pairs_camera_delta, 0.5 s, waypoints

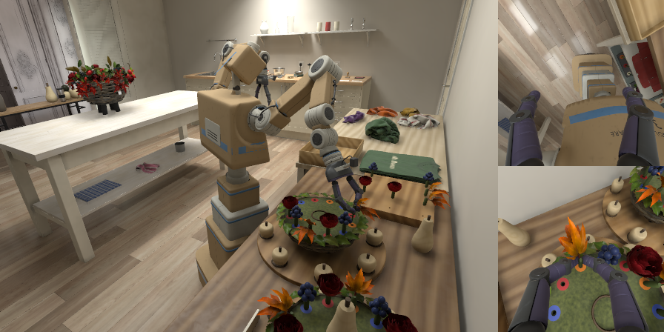R 317 127 845, 33 92 -23, -89 22 -39, 2, tips 0 -10 145, 0 8 146. L 78 -365 1591, 4 91 42, 48 35 -80, 126, tips 0 75 146, 0 -74 147. Base. Camera 648, -4 -91 -42

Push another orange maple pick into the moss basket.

R: position x=+1 y=+10 z=+3 rotation rx=+0.0 ry=+1.7 rz=+1.1 grip=-2 thumb thumb_x=+0 thumb_y=+7 thumb_z=-2 index index_x=+0 index_y=-10 index_z=-4 | L: position x=+1 y=+0 z=+0 | base forward=+0 left=+0 turn_left=+0.0
